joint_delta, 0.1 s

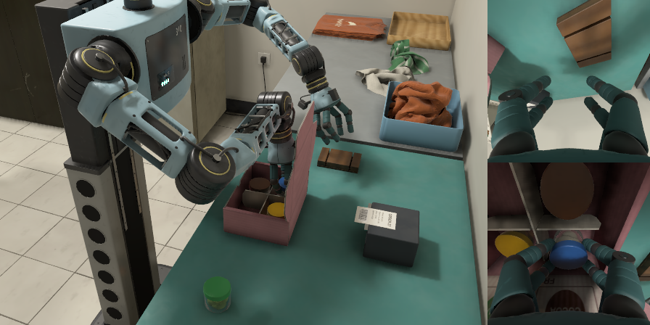R joints 57 10 -83 98 45 -93 -6, 402 47 68, 21 0 -98, 1 100 0, 37, tips 19 -27 130, 19 27 131, -19 28 131, -19 -29 131. L joints 57 76 -77 121 56 -45 -61, 492 251 121, 52 -24 -82, 43 90 0, 50, tips 19 33 131, 19 -33 131, -19 -33 131, -19 33 131. Torso joints 736. Base. Camera 595 -898 767, -26 79 -55, 95 32 0

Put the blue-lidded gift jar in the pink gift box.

R487501487486484523498485t500507499i500487497m500485497r500515497 L500500500500500501500499i500500500m500500500r500500500 B500500500
